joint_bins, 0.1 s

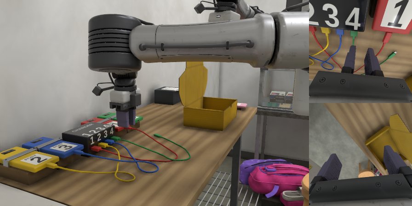R joints 106 51 -74 138 112 -90 29, 329 -157 314, 11 20 -97, 88 -48 0, 94. L joints 90 23 -102 89 90 -78 62, 556 72 79, 0 0 -100, -7 -100 0, 23. Torso joints 289. Base. Camera 83 812 330, 44 -87 -21, -89 -45 -1

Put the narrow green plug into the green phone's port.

128 128 128 128 128 128 128 255 127 120 130 128 127 127 124 62 128 128 128 128
